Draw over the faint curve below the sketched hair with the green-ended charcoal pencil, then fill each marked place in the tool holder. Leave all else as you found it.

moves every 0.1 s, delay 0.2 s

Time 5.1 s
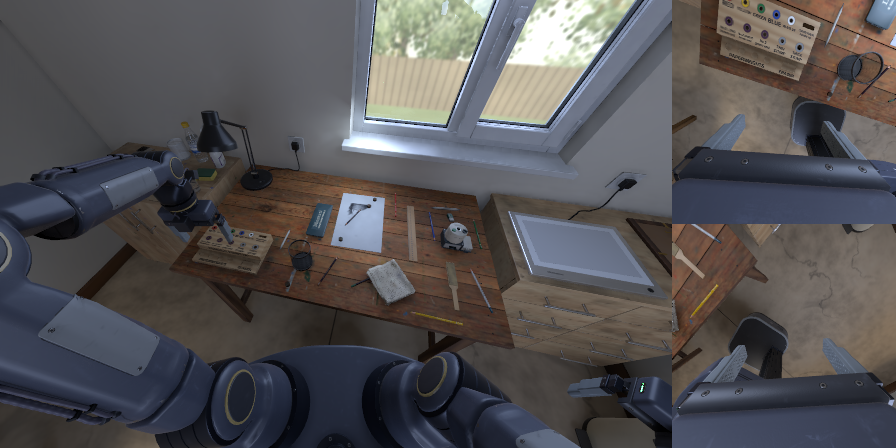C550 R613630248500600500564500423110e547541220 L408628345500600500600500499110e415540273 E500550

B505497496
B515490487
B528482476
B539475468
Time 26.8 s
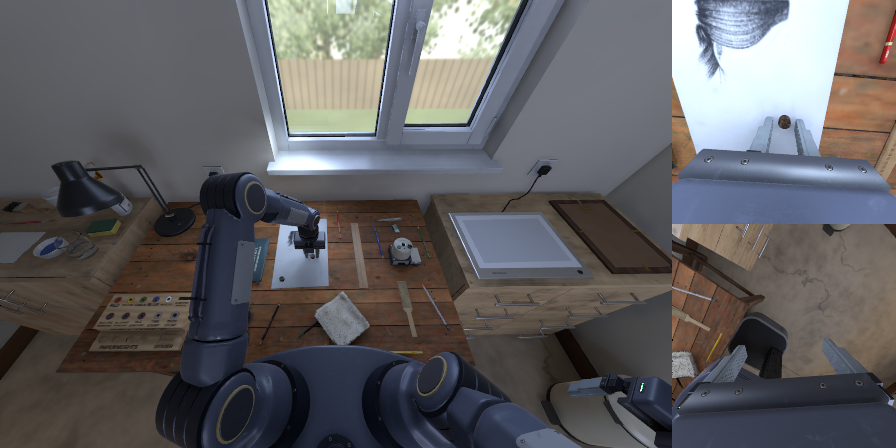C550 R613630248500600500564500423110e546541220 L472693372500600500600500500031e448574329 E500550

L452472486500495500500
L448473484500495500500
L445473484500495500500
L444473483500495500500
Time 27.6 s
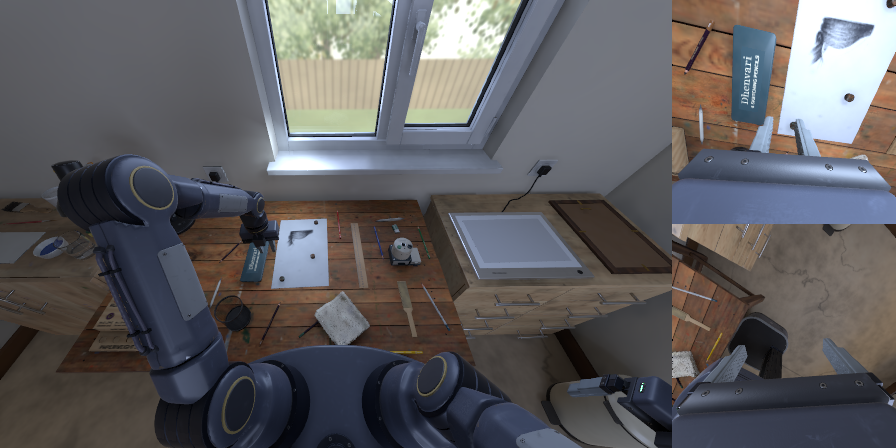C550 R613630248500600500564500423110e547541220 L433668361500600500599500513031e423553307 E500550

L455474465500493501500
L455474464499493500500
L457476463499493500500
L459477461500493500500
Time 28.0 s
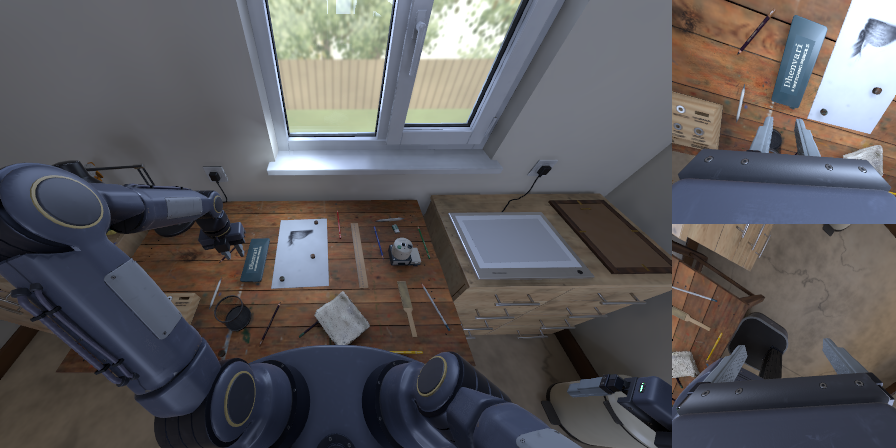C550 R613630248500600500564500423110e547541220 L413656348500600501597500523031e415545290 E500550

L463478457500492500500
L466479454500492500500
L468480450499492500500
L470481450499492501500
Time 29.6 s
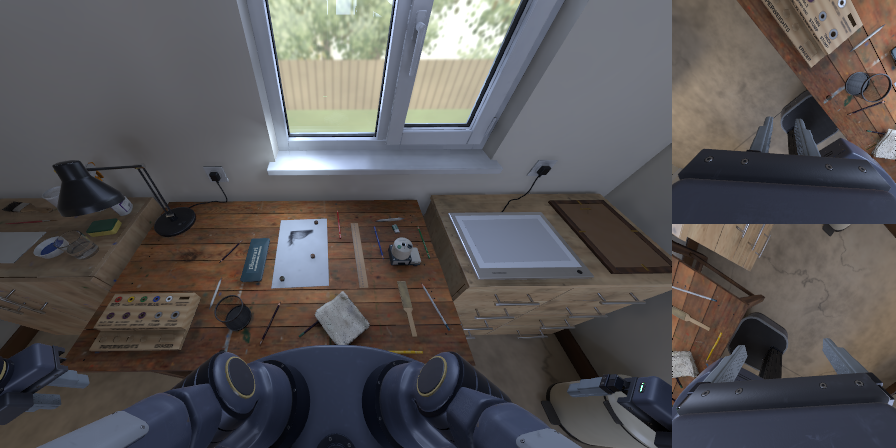C550 R613630248500600500564500423110e547541220 L376630258500600501570499572031e439539226 E500550

L500500500
hold
hold
hold
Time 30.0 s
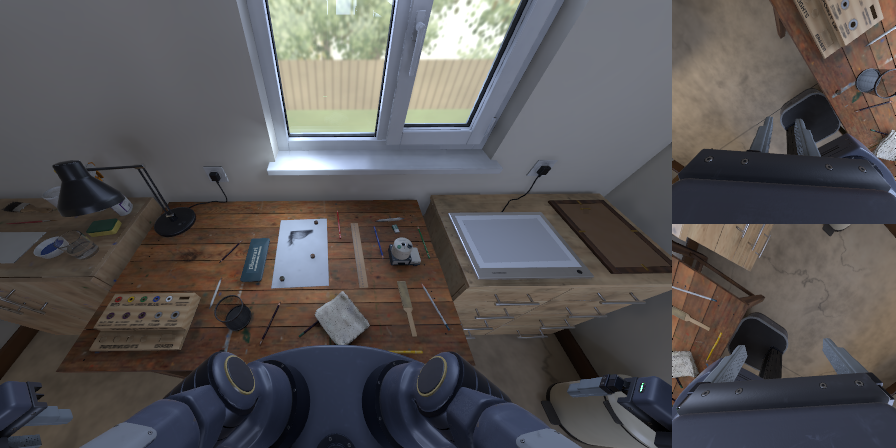C550 R613630248500600500564500423110e547541220 L377630248500600500565500576031e444539223 E500550

L500500502
L500500503
hold
hold
hold
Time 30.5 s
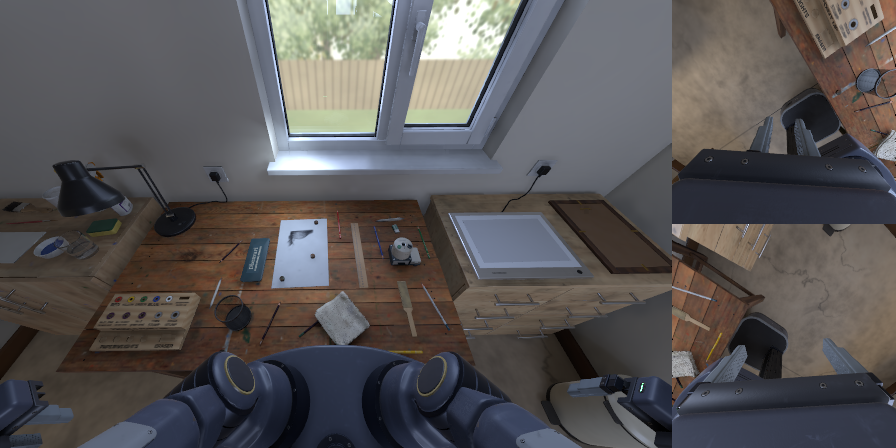C550 R613630248500600500564500423110e547541220 L377630249500600500565500576031e444539224 E500550

B498502500
B492509500
B483519501
B475529501
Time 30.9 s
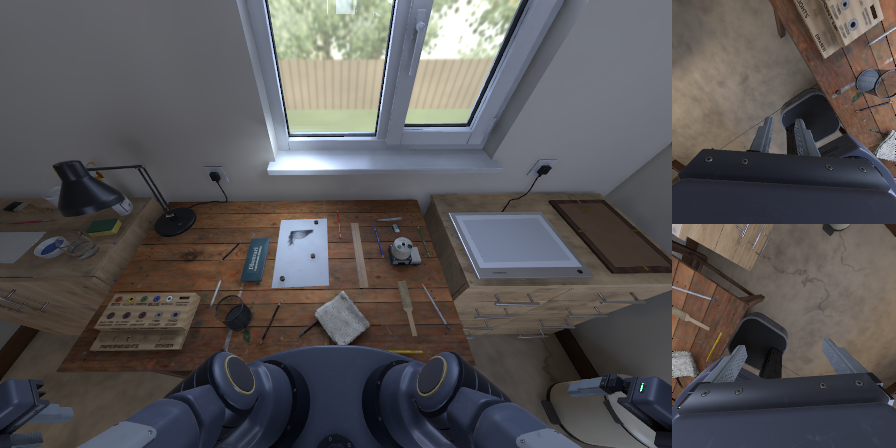C550 R613630248500600500564500423110e546541220 L377629249500600500565500576031e444539224 E500550

B468538501
B464543501
B461545502
B460546502
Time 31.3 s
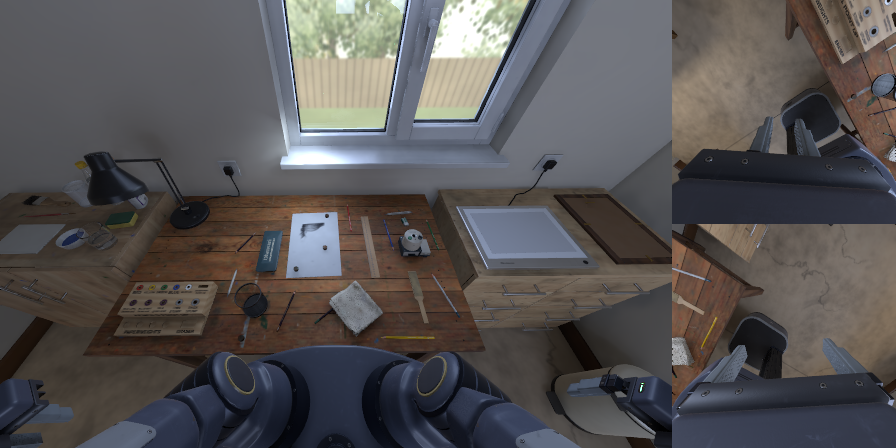C550 R612630248500600500564500423110e549541222 L377630249500600500565500576031e446539226 E500550

B461545502
B464542501
B468537501
B476528501
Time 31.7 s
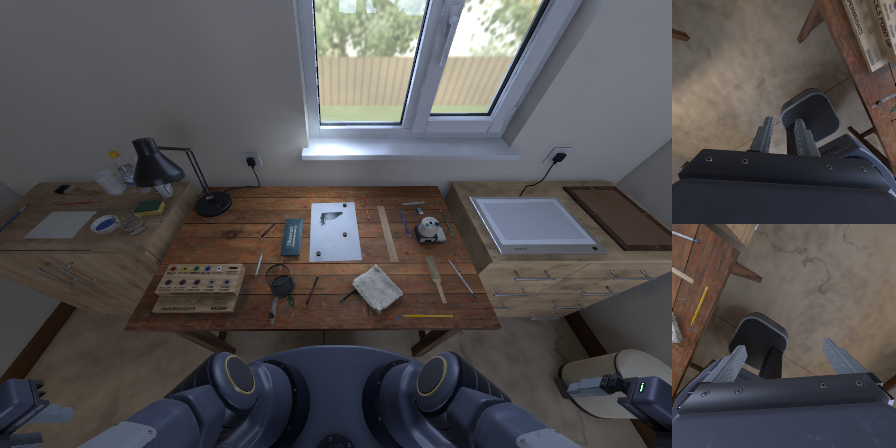C550 R613630248500600500564500423110e549541222 L377630249500600500565500576031e446539226 E500550

B484519501
B493508500
hold
hold
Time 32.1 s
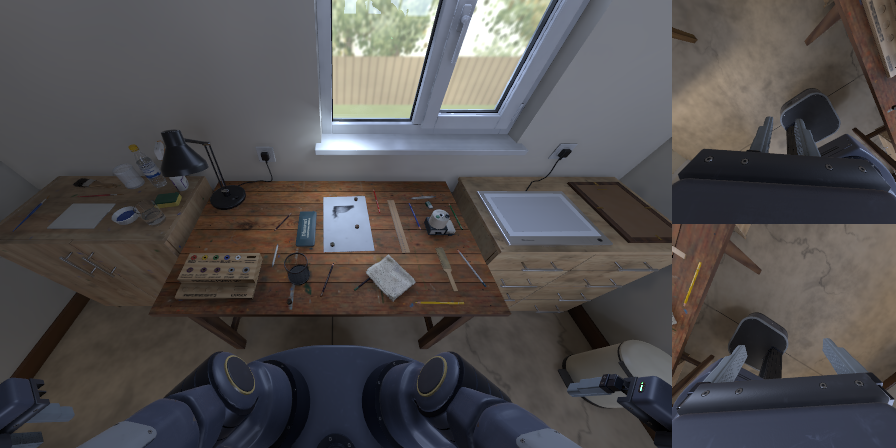C549 R613630249500600501564500423110e548541222 L378630250501600500565499576031e445539225 E500550

hold
hold
hold
hold
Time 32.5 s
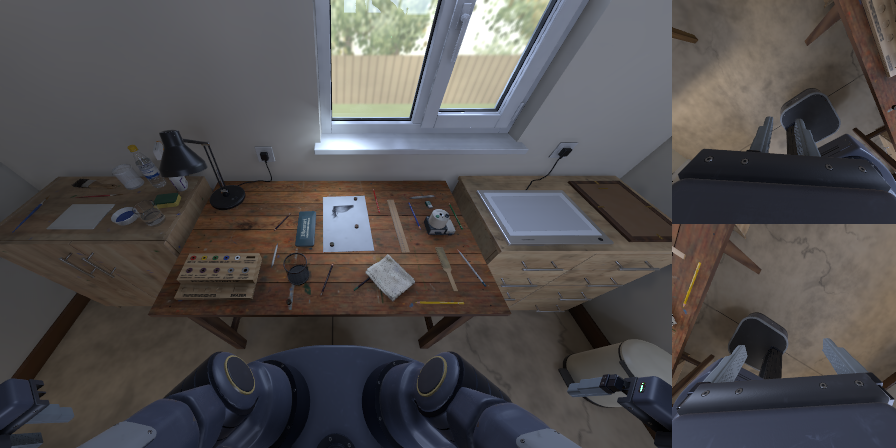C550 R613630248500600500564500423110e547541220 L377630249500600500565500576031e444539224 E500550

R485506519497487503492
R470512536493474506484
R463515543491469507500
R464515542491469506477
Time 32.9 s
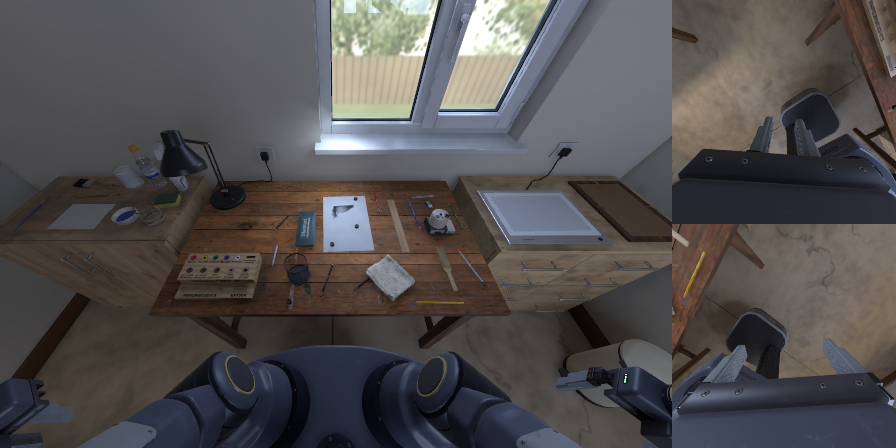C549 R608632254497600497573500432110e547541221 L377630249500600500565500576031e444539224 E500550

R465515543491469505500
R466514543491469504492
R466514543490469502500
R467514542490470501492
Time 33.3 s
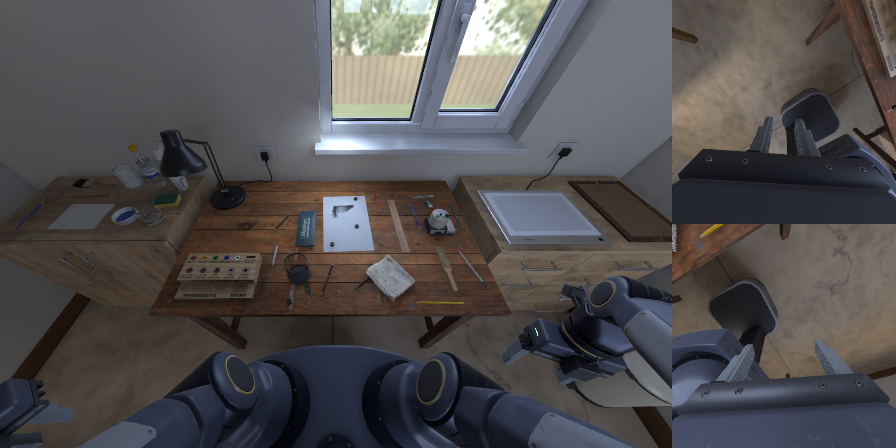C550 R595637269494598483594500466087e558539227 L377630249500600500565500576031e444539224 E500550

R467514543490470500500
R468514543490469499492
R468514544490469498500
R469514544491470497492
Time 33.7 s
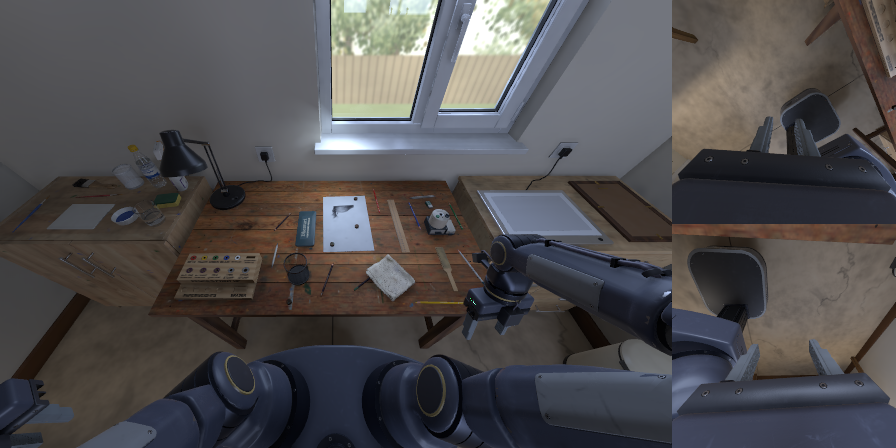C550 R581643288504594467599499512071e573537248 L377630249500600500565500576031e444539224 E500550

R470514544492470496500
R469514546492469495492
R470513546493469493500
R470513545494469492493
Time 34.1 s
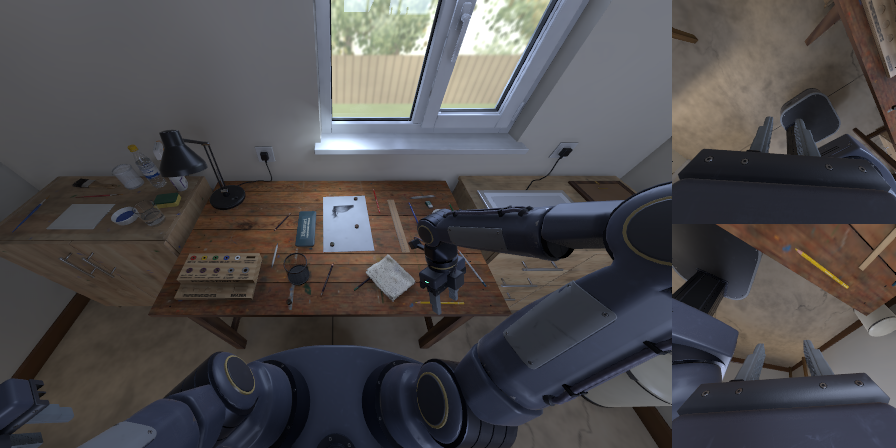C550 R566650309530587460580500560049e575542281 L377630249500600500565500576031e444539223 E500550

R469514544495469492500
R469514540496470492500
R466517531497469494500
R464520518499469496500
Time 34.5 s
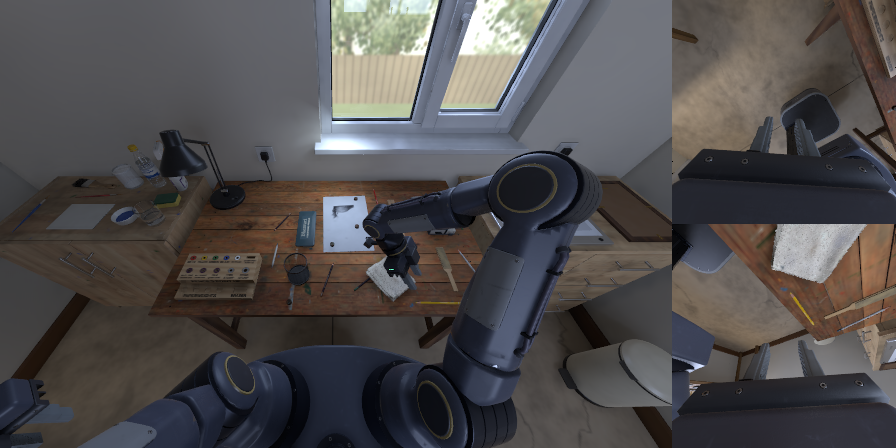C550 R553656329556578472544500590040e562552307 L377630249500600500565500576031e444539223 E500550

R461523507500468497500
R458525500501467498497
R457525498501467498500
R457525498501468499500
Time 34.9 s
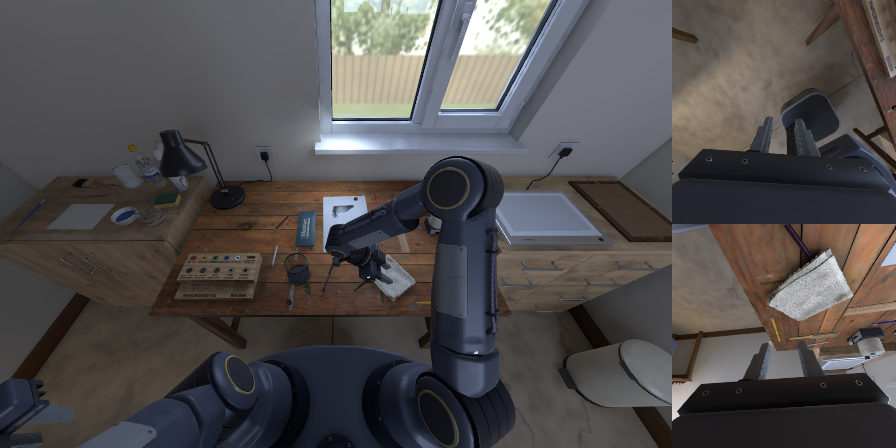C550 R536666336568573501498501600040e544560318 L377630249500600500565500576031e444539223 E500550

R458525498501469499500
R462524499501472499500
R476522502500480500500
R492519505500488500500
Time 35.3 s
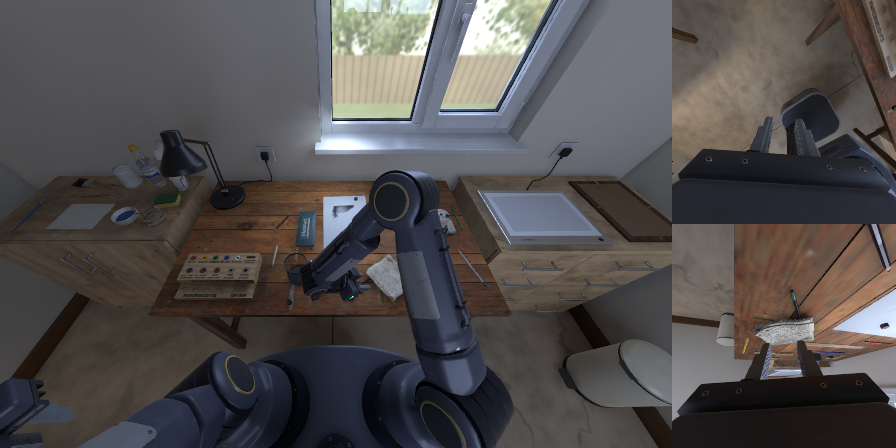C550 R517677335562571533452500588037e525568321 L377630249500600500565500576031e444539223 E500550

R500512505500494500500
R501507502500497500500
R500503501
R501501500
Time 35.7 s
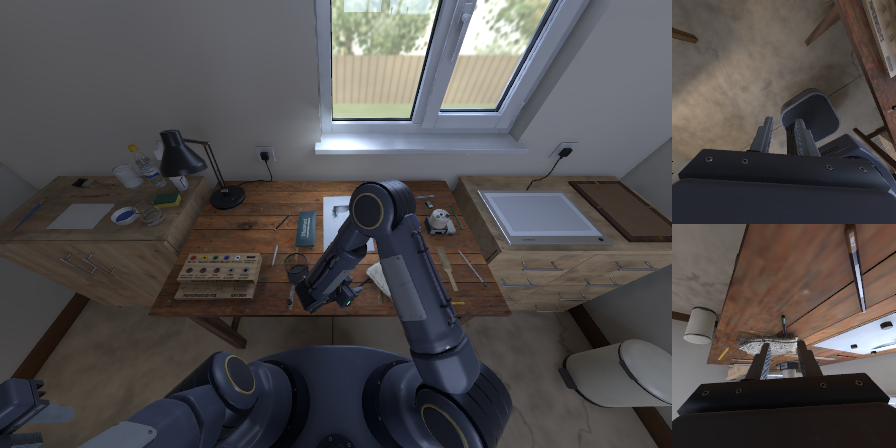C550 R513684337556571543438501579037e516573321 L377630249500600500565500576031e444539223 E500550

R501500500
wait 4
R502499499
hold
hold
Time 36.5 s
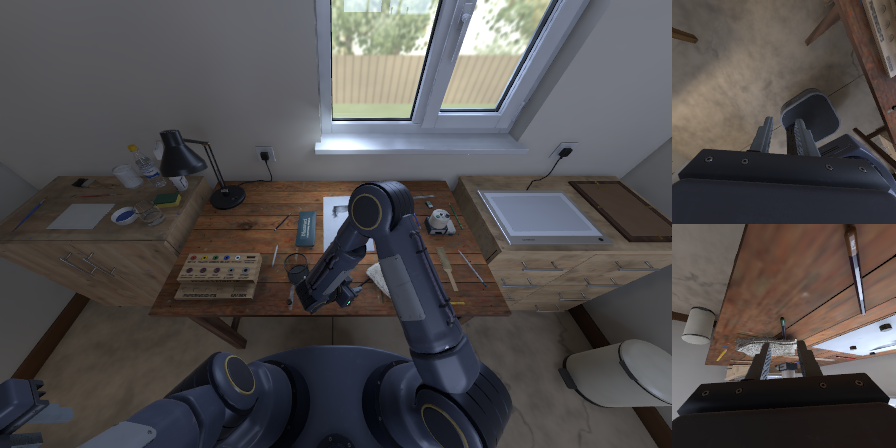C550 R513684337556571543438501578037e516574322 L377630249500600500565500576031e444539223 E500550

hold
R510511506501500500492
R520522513501501500486e506517513
R522524515e510518515
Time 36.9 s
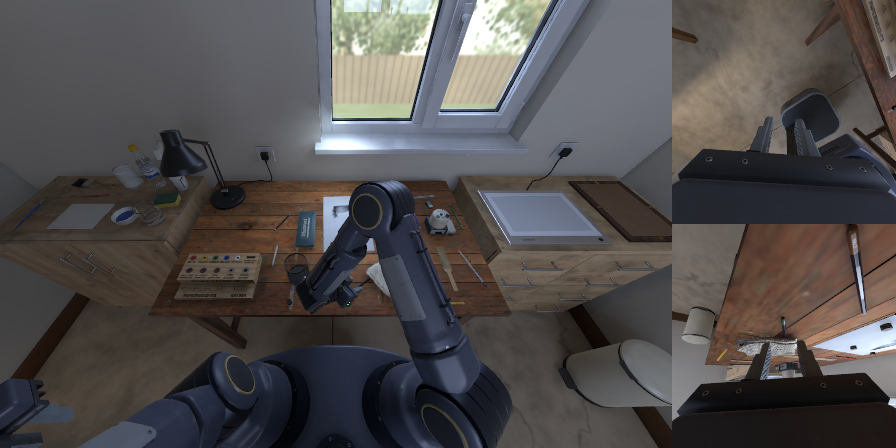C550 R513684337556571543438501578037e516574322 L377630249500600500565500576031e444539223 E500550

R518519512500501501489
R512513507
R507509504
R503504502
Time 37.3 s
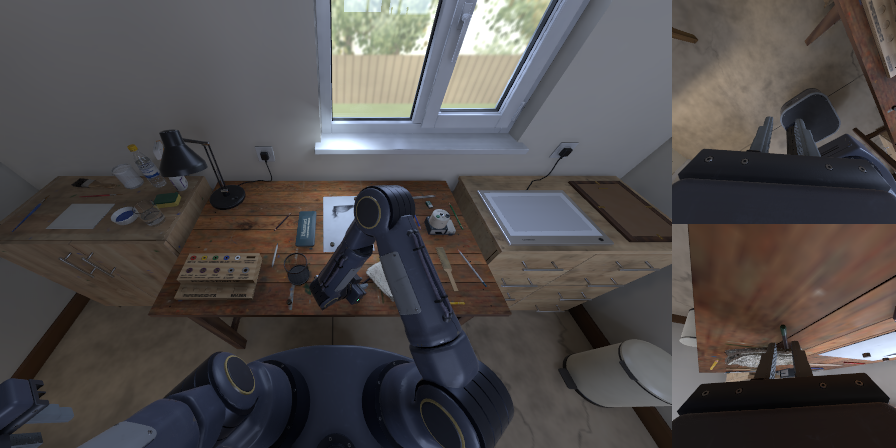C550 R522694343556571543439500579021e519581327 L377630249500600500565500576031e444539223 E500550

hold
R500500500500500500479
hold
R501500499
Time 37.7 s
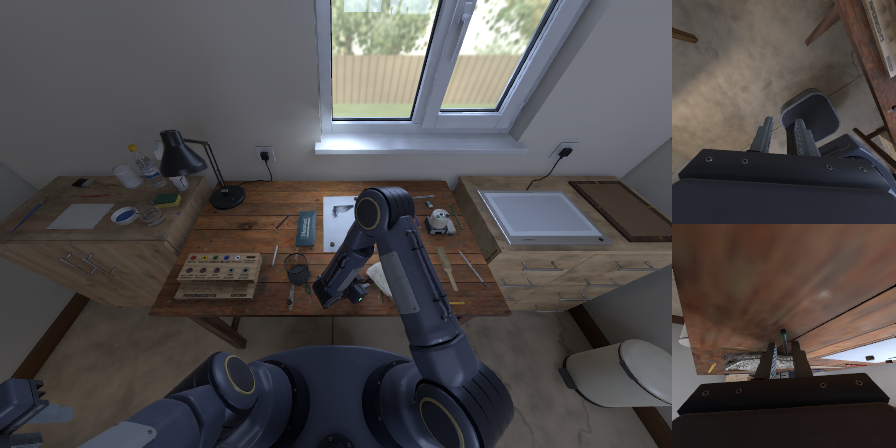C550 R523696344556571543439500579015e520583328 L377630249500600500565500576031e444539223 E500550

hold
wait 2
R495499495
R489498490
R484498487
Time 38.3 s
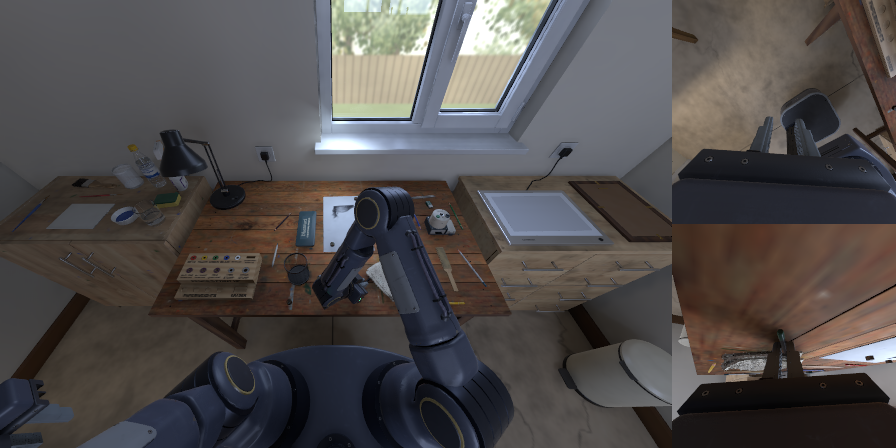C550 R523696344556571543439500579007e520583328 L377630249500600500565500576031e444539223 E500550

R482499485
R482500484
R482500485
R485500487
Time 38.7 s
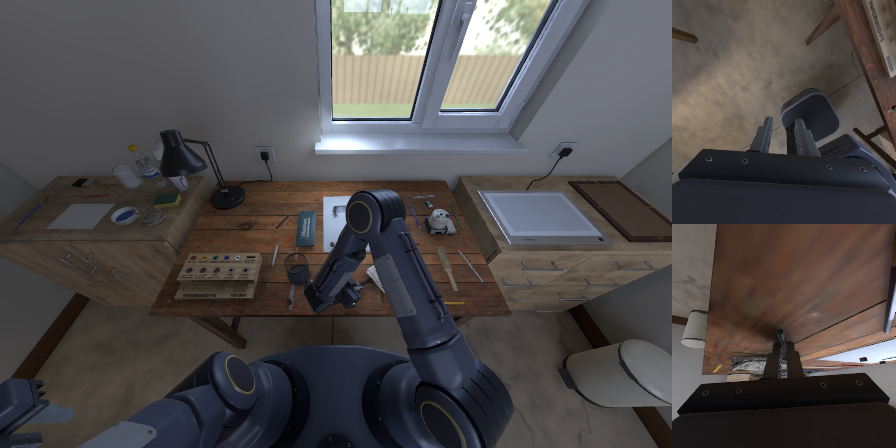C550 R516695339556571543439500579007e514583326 L377630249500600500565500576031e444539223 E500550

R489500490500500500515
R495500494
hold
hold
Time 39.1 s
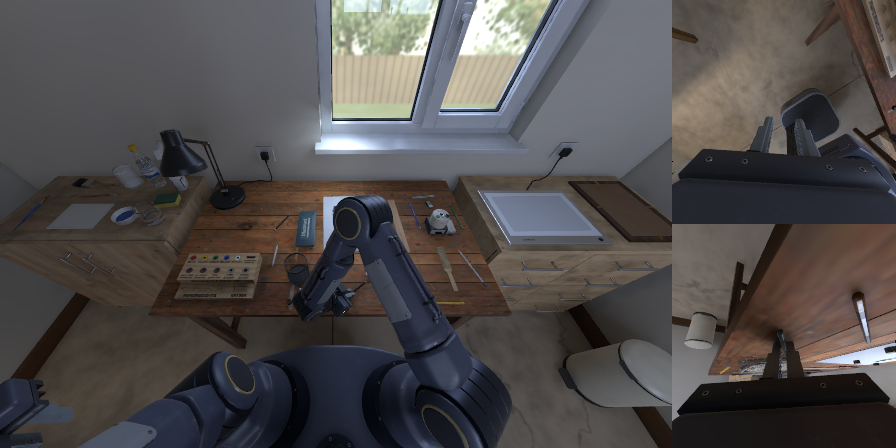C550 R509696334556571543439500579007e509585324 L377630249500600500565500576031e444539223 E500550

R501500500
hold
hold
hold
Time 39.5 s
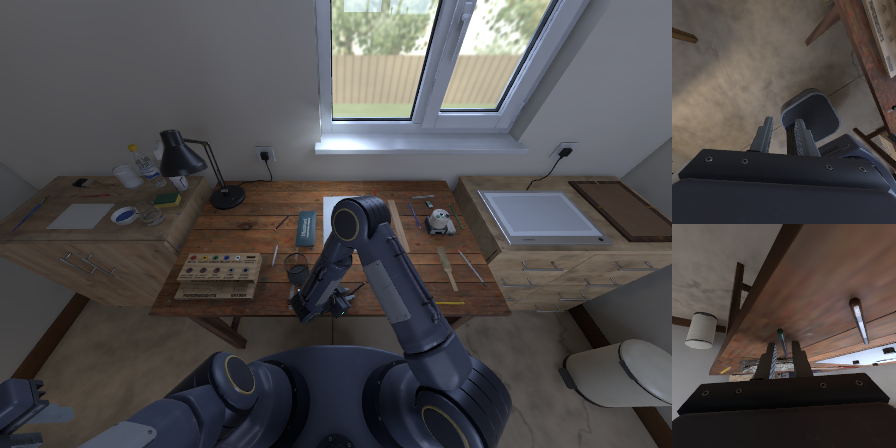C550 R509696334556571543439500579022e508585324 L377630249500600500565500576031e444539223 E500550

R513497509500499500500
R524494517500498500500
R525496518
R519499514
R512502510
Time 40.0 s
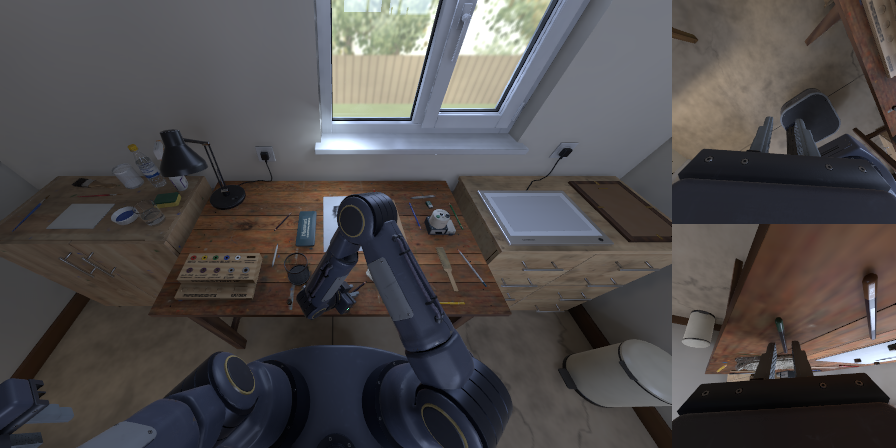C550 R514695337556571544438500579022e513583325 L377630249500600500565500576031e444539223 E500550

R506505504
R503504501
hold
hold
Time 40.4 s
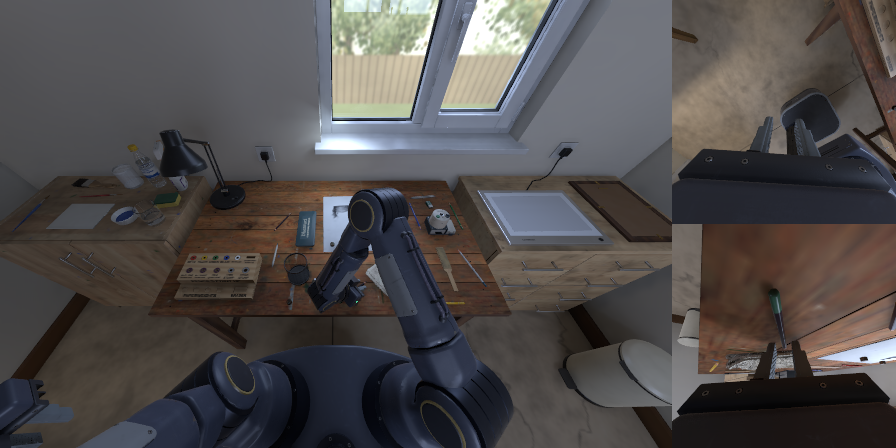C550 R519696342556571544438500578022e516582327 L377630249500600500565500576031e444539223 E500550

R501500500500500500478
hold
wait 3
R501500499
hold
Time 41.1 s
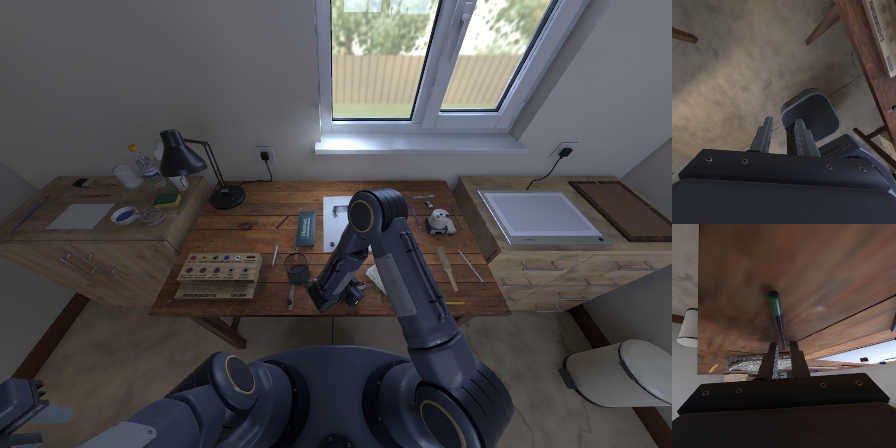C550 R520696342556571544438500578017e516583327 L377630249500600500565500576031e444539223 E500550

hold
R501486499e508489498
R501470500e515475493
R501455500e521462486
R501449499e523459481
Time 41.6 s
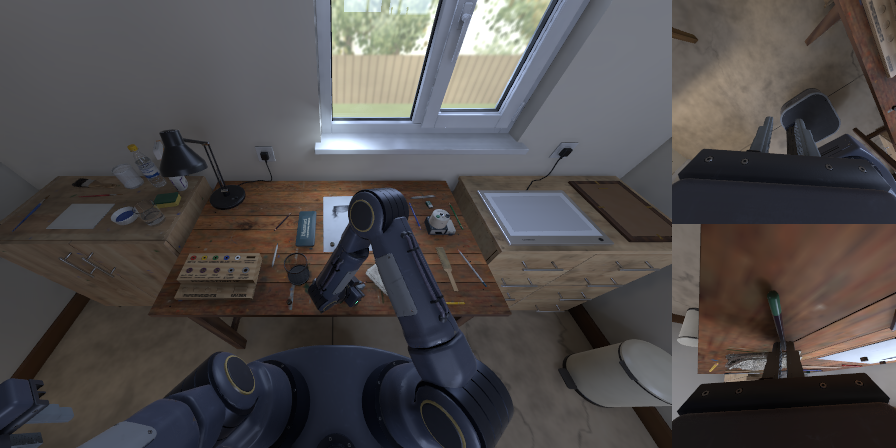C550 R520694342556571544438500578007e518581326 L377630249500600500565500576031e444539223 E500550

R502466499500500500500
R501489499
R501499500
hold
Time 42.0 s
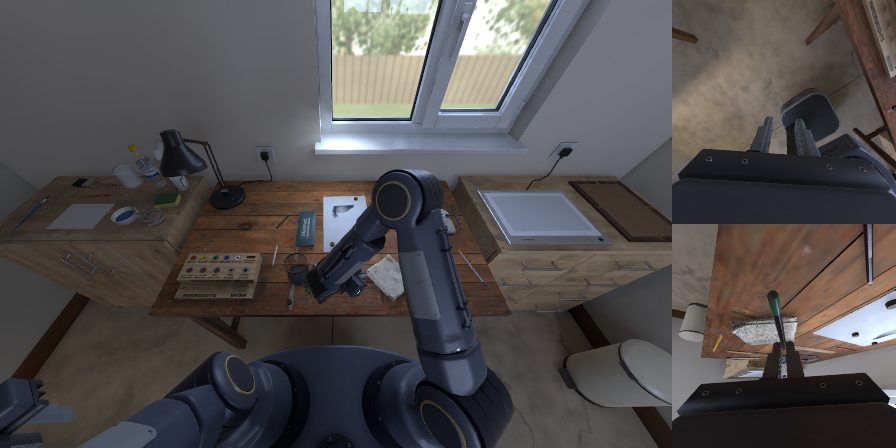C550 R520676342555571544437500578007e526566320 L377630249500600500565500576031e444539223 E500550

hold
hold
B504502500
B514508500
B527517500
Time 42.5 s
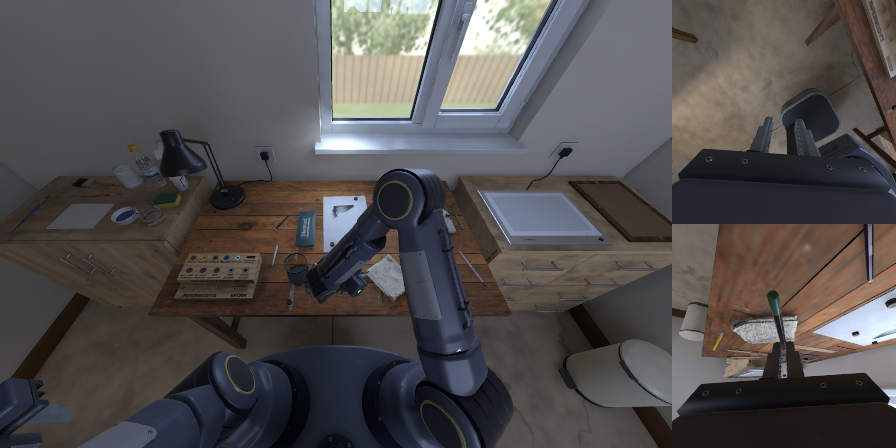C550 R520676342555571544438500578007e526566320 L377630249500600500565500576031e444539223 E500550

B537524499
B542526499
B542526500
B536522500
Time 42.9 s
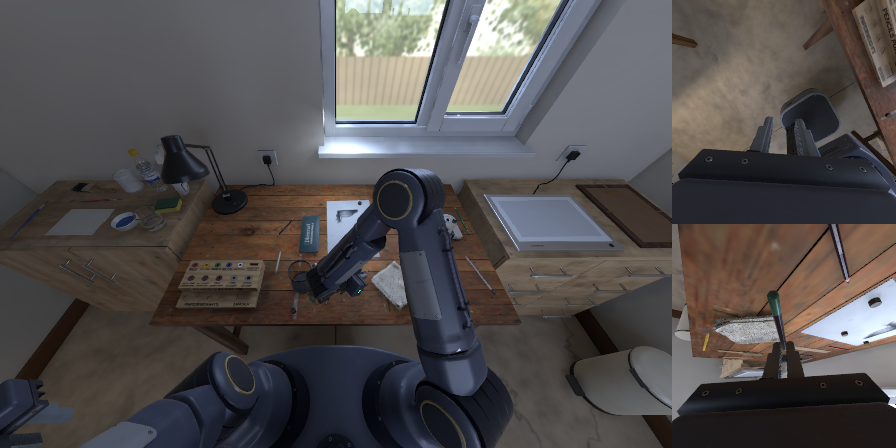C550 R520676342555571544437500578007e526566320 L377629249500600500565500576031e444539224 E500550

B524515499
B510506500
hold
hold
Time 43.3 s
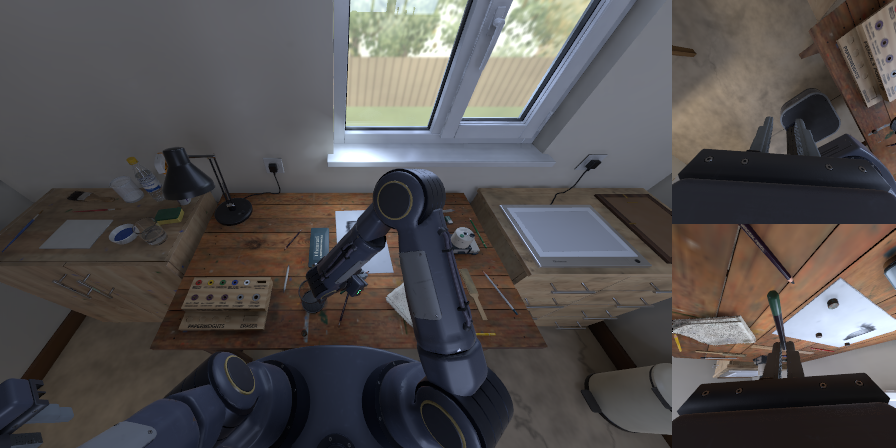C550 R520676341556571543438501578007e527566318 L378630248501600499565500576031e445539222 E500550

hold
hold
hold
hold
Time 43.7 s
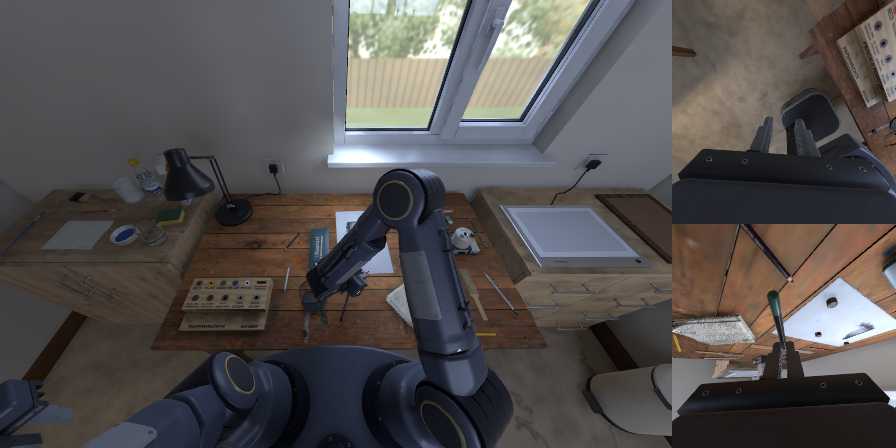C550 R520675342555571544437500578007e526566320 L377629249500600500565500576031e444539224 E500550

hold
R508493514495509507500 L521512510494491492504
R514487530491519515500 L542524521488482483507
R517485538489523519500 L551528527487479479500
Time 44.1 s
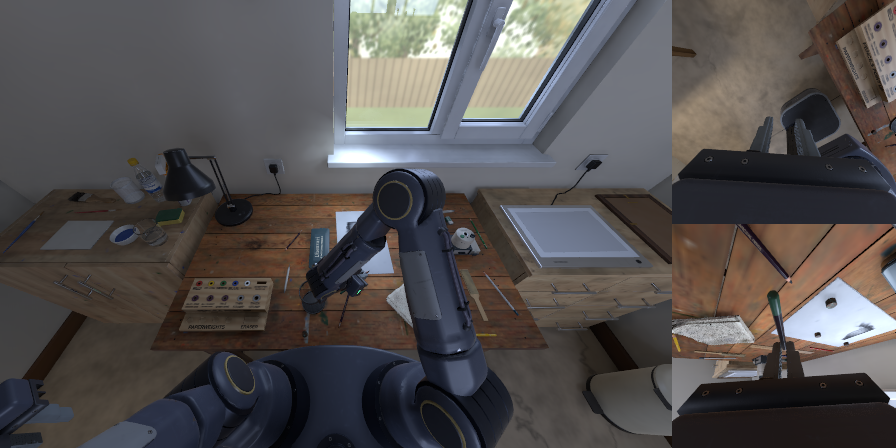C550 R520676342555572542439501579007e526566320 L378630249502600499563500577031e444539223 E500550

R515484537491523519500 L550527528489479479506
R513484537493523519500 L548525531492482481500
R511487537495522519500 L545521536495486485500
R507492538498523519500 L543517541497490489500
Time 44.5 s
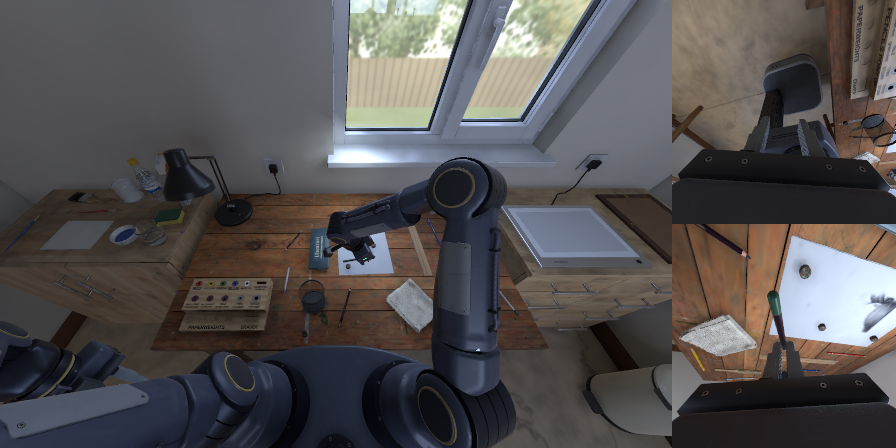C550 R526669358542590513469500595007e548563320 L399642261534593486537500593041e432536238 E500550

R503496539499524518500 L542515544499494492500
R501499539500524518500 L540514546500496494500
R500500540502525517500e517523512 L539513547500496495500
R498503542504526517500 L541513548500495495500
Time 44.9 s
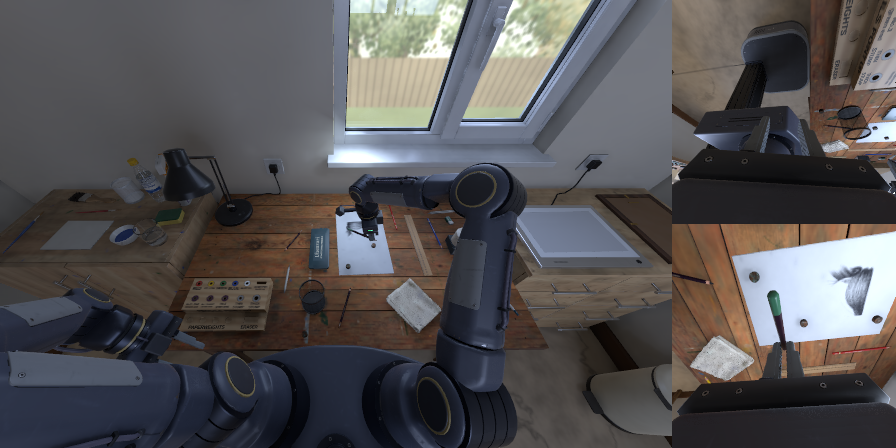C550 R529666375518598499504501600007e560568323 L418650279550586487525501597041e420537250 E500550

R495507543506526516500 L541513548501495495500
R491512544507526514500 L539513547501496495500
R487517544507527512500 L539513548501496495500
R486522541507525510500 L540513549501496495500
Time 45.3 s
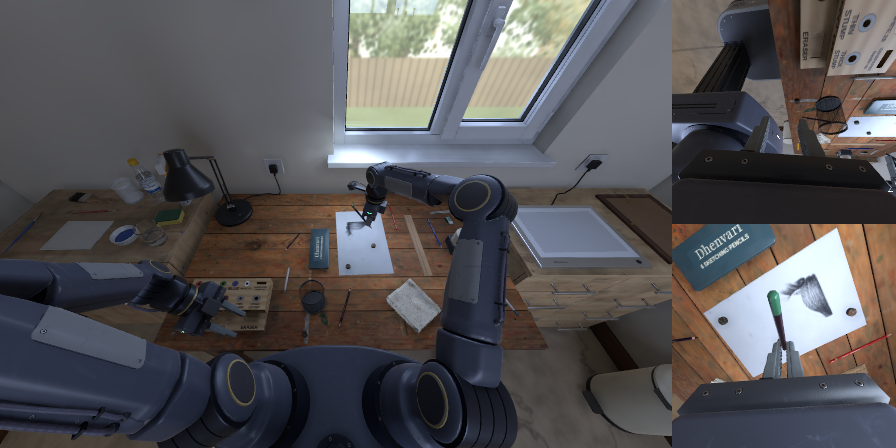C550 R528668391496600501537500593007e565578328 L433656296556582488519501598041e412540265 E500550

R487523535507522508500 L539513548501496495500
R491522522505515505500 L539513548501496495500
R495519510503507502500 L540513549501495495500
R498513503502503500500 L540513549501495495500
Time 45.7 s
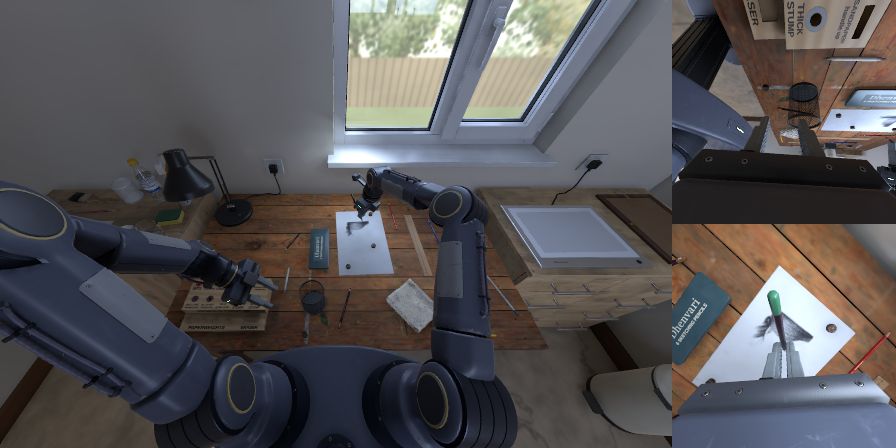C550 R522678411483597516571501571007e561590334 L452663319563577491513501599041e409547286 E500550

R500507500501501500500 L539512548501496495500
R500503500 L539512549502496495500
L540513550502495495500
R500500499 L539513549501495495500
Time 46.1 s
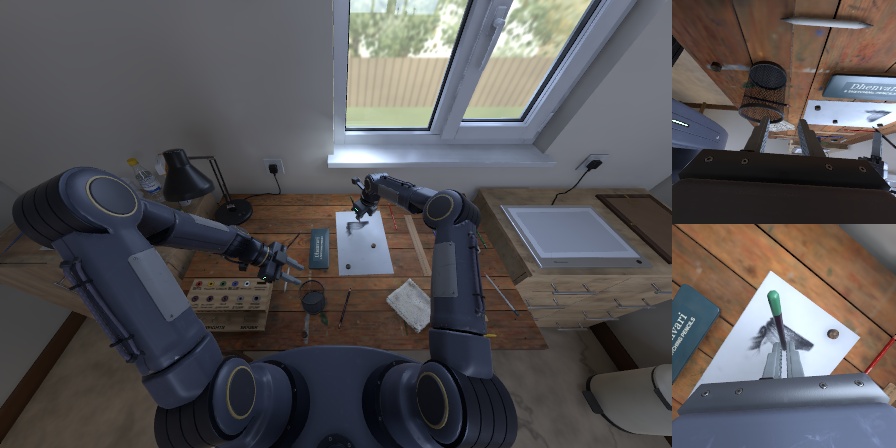C550 R521683413483597519574500567007e560594335 L470669340570572494507502600041e412557305 E500550

L538512549502496495500
L539512550502496495500
L538513548502496495500
L534516539502496496500
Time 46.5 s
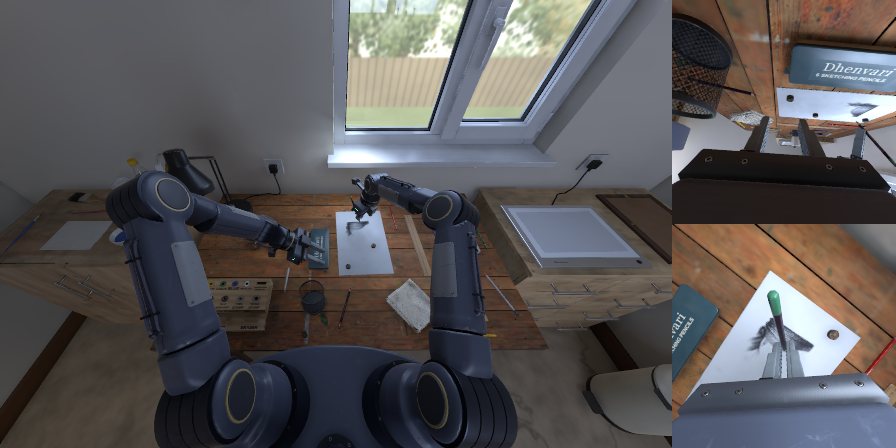C550 R521684413483597519574500568007e559595335 L487675360575566499501501600041e418570320 E500550

L528520529502497497500
L522524517
L516526508
L509516502
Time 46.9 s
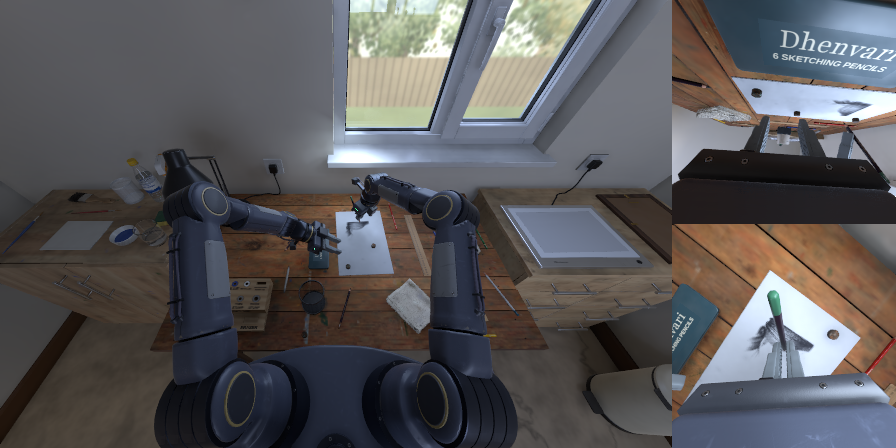C550 R521684413483597519574500568007e559595335 L501683375579562502497501600041e427584331 E500550

L502505501
hold
hold
hold
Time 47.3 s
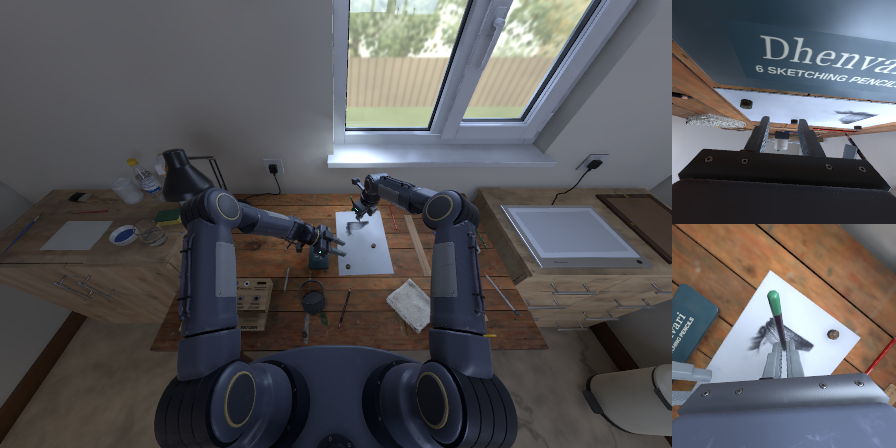C550 R521684413482597519574500568007e559595335 L505689376579562503496500600041e429591334 E500550

L500499499
L500498498
R499499498 L500498497
hold
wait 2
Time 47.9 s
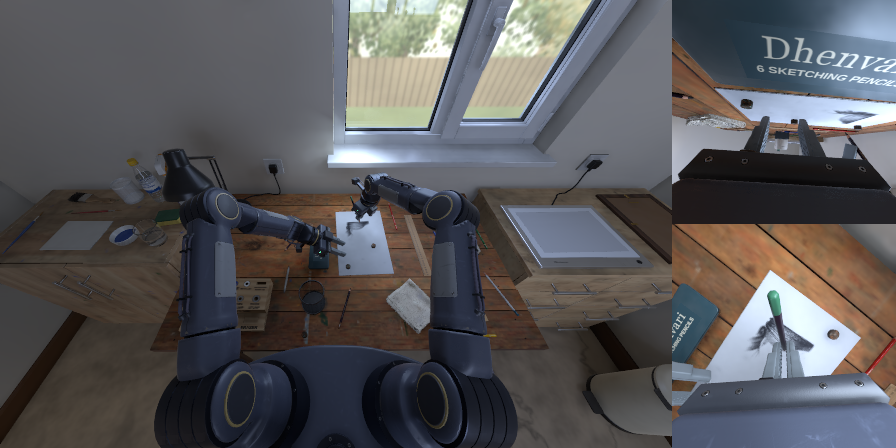C550 R521684413482597519574500568007e559595335 L505689375579562503496500600041e429591334 E500550

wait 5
R498502493508505506500 L500505500
R495504486515510512500 L499510500
R495504482519511515500 L499512500
R495503482519510514500 L499510501
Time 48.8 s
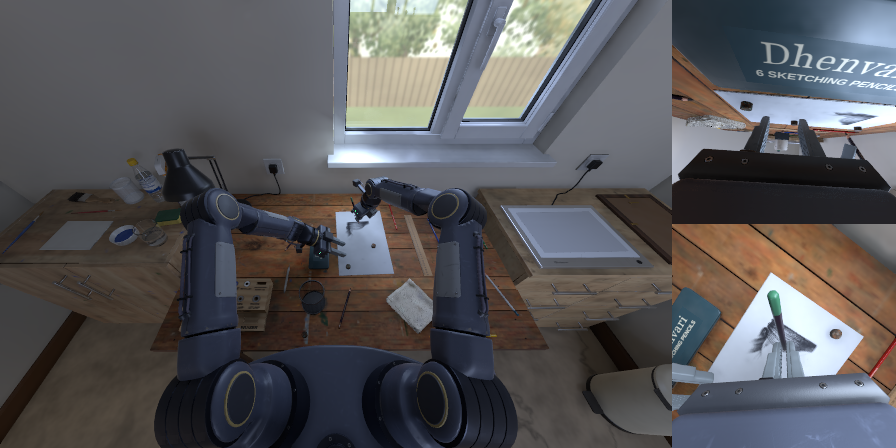C550 R520685411478594527577499564007e562593334 L505690375579562503496500600041e429592334 E500550

R496505483518510513500 L499508500
R496505486516508511500 L499505500
R497506490511505507500 L500504500
R499506495506503503500 L500503499
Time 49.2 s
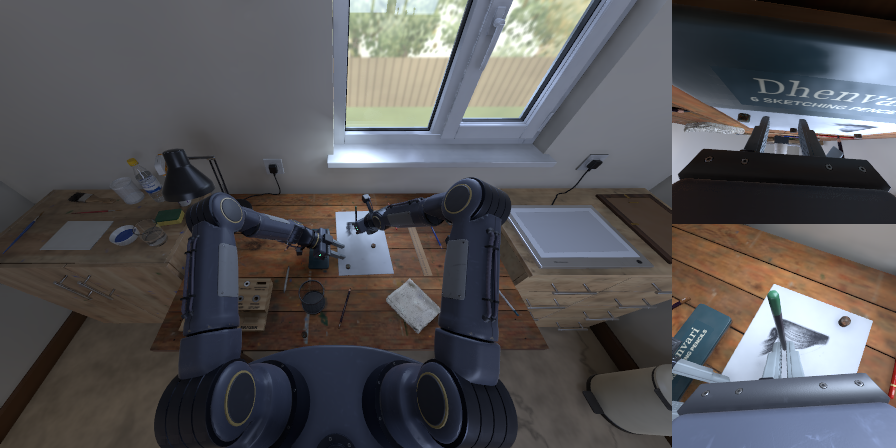C550 R518687404468577555586500551007e564581329 L504695376579562503496500600041e429596336 E500550

R500506499
R500505500
hold
hold
